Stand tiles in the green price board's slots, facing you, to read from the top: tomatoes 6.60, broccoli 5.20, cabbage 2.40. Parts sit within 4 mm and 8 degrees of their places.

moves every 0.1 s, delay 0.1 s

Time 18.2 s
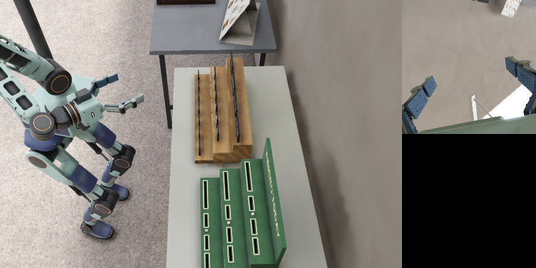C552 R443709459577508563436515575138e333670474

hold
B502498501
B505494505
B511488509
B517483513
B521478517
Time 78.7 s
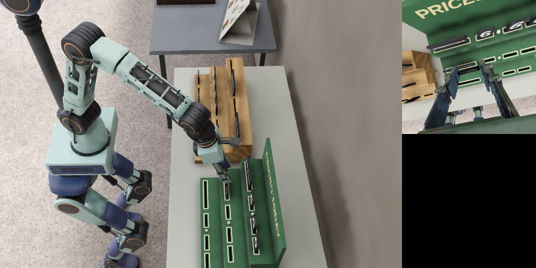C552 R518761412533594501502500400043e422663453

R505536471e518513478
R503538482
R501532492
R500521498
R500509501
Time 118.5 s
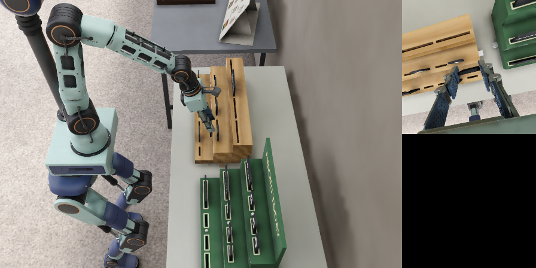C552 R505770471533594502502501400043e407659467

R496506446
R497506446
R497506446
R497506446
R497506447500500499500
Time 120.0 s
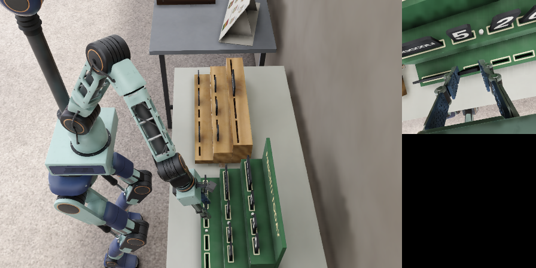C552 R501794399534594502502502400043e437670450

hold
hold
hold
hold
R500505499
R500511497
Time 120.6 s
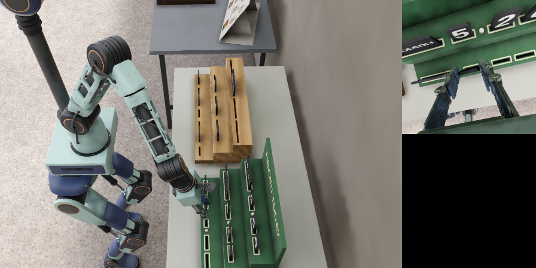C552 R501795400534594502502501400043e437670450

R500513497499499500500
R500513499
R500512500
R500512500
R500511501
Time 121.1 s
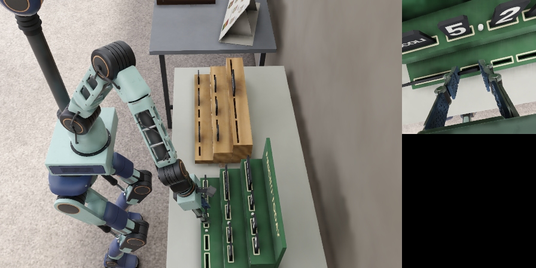C552 R501802399534594501503500400043e440672447

R500513500
R500507499
hold
hold
hold
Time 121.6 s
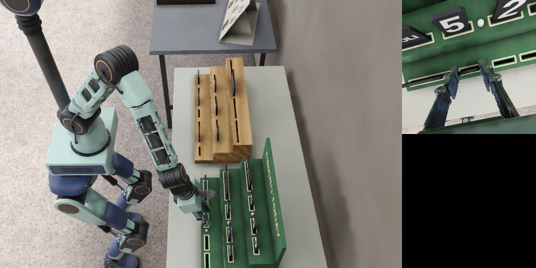C552 R501806399534594501503500400043e442674445

R500500500500500500510
R500500500500500500507
hold
hold
R500496500
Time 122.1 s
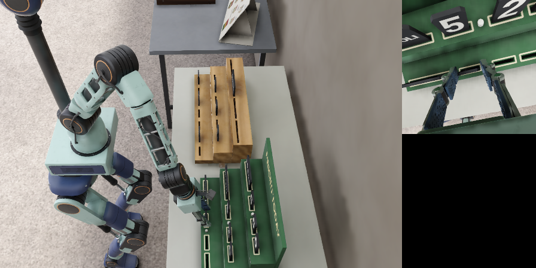C552 R501806399534594501503500400050e442674445

R500488500
R500476502
R501464503
R501456509
R501455518
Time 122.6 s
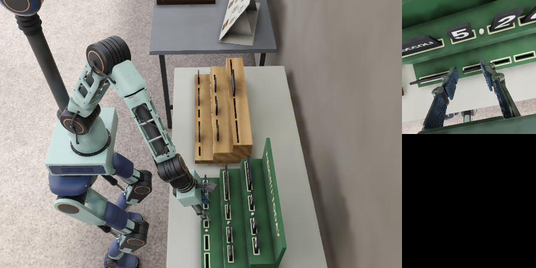C552 R501793400534594501503500400050e437670449

R503460529500500501500
R504469538
R505480546
R505490551
R505497553
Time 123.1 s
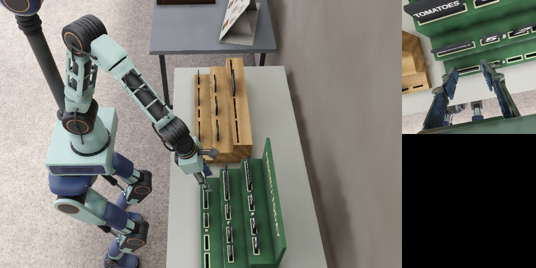C552 R503776420533594501503500400050e421662460

R506500551
R505502553
R505502553500500501503
R505502553500501500503
R505502553
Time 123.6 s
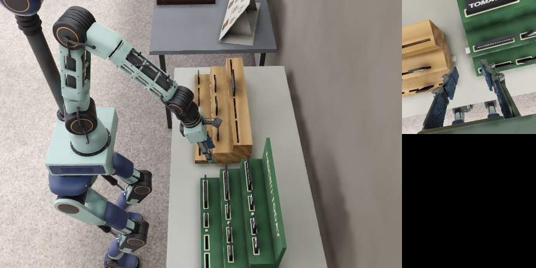C552 R506776448533595500503499400053e413660466

R505502553501500500500
R505502553e503502515
R505502553
R505502553
R505502551
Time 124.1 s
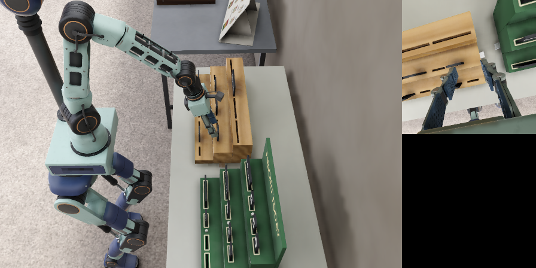C552 R509777477533595500502500400053e414660473

R505502553500500501500
R505503553
R505504553
R505506550
R504508545
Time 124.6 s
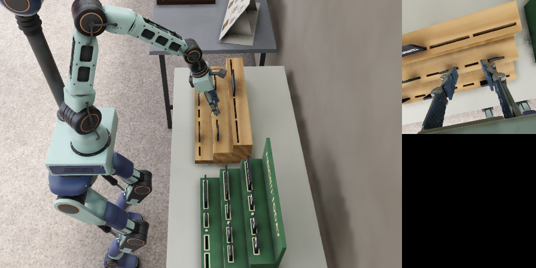C552 R512779506532595500502499400053e418663485

R503510536
R502511522501500500500
R501509510
hold
hold
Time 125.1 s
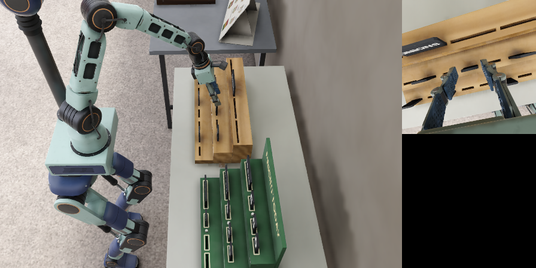C552 R513784520531595500501499400053e423668494

hold
R501507500
R501515500
R500520500500500499500
R500520500
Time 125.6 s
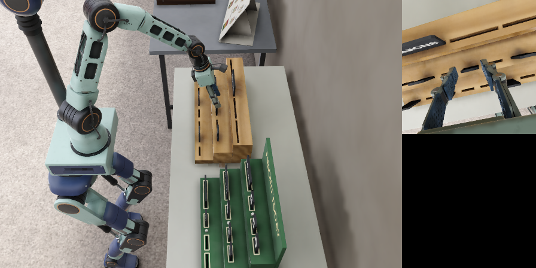C552 R513788520532595500502500400053e424669495

R499518500
R500515500500500500484
R500509500
hold
hold
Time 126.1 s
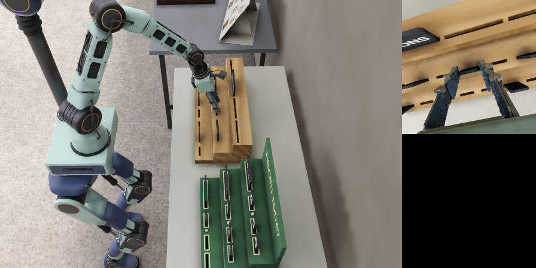C552 R513796520533595500502500400043e428671499

hold
R500500500500500500493
R500500500500500500504
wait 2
R500492500
R500482500e491494496
R500469497e485490490
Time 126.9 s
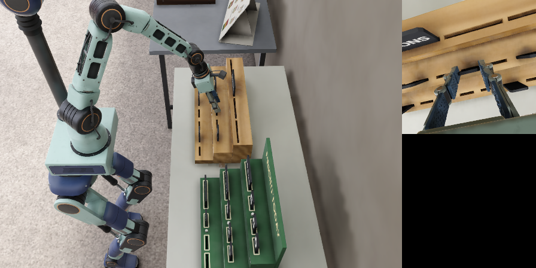C552 R513795520533595500502500400043e427671498

R500460492e482487482
R498458480e481486475
R497463468e482486471
R497473457e484488470
R497485451e487491473
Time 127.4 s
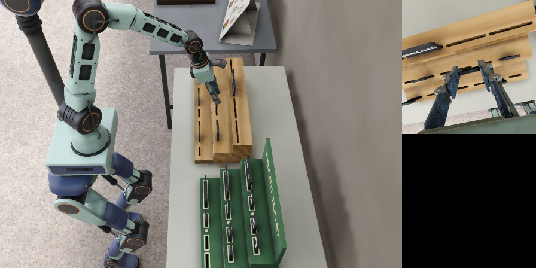C552 R512775512533594501502500400043e418664487

R497494448e490493477
R496499446
R496502448
R496504447
R496504446
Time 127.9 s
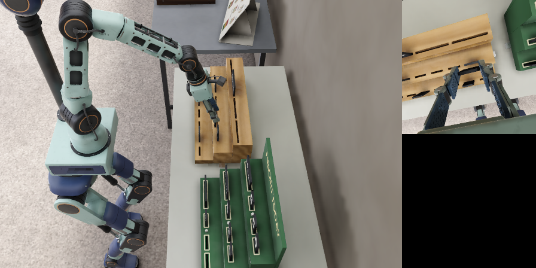C552 R510771484533595501502500400043e412660474

R496503446
R496503448
R496503447
R496503446
R496503445
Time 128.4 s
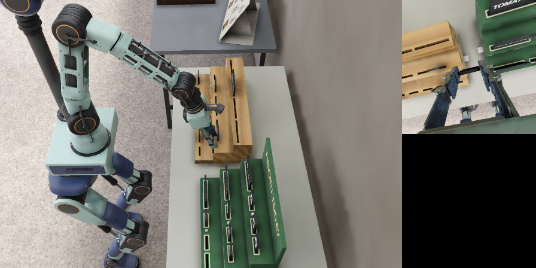C552 R508773455533595501502500400043e412660468

R496504446
R496503448
R496503447
R496503447
R496503447
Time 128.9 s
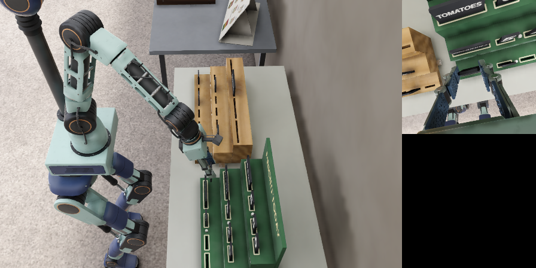C552 R505775425532595501502500400043e419661464

R496504446e524509487
R496505448
R496508448
R496514450
R496522453
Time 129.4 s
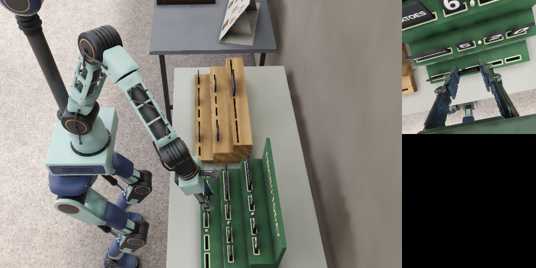C552 R503777396532595501502500400043e432667454

R497530463
R498534474
R499529487
R500520495
R500510500
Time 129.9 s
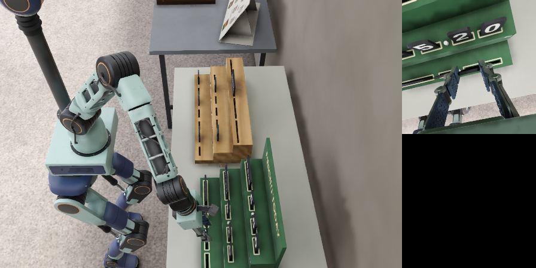C552 R501793378532595501502500400043e443676441

hold
hold
hold
R499505501
R499511501
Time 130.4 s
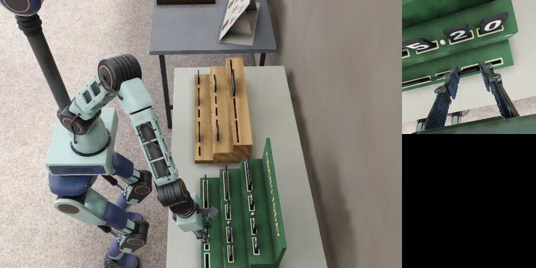C552 R501795378532595500502500400043e444677440

R499513501
R500512501e506505497
R500512501e506505498
R500512500e505505496
R500511500e503505496
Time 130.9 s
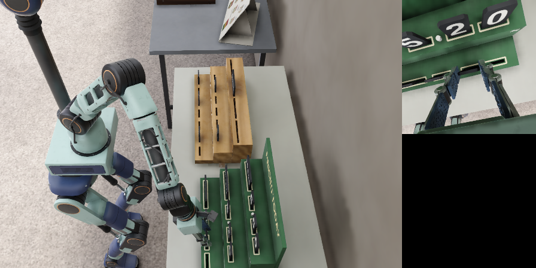C552 R501802379532595500502500400043e446679439

R500510500e503504496
R500505500e502502498
Re501501499
R500500500
hold
R500500500500500499510
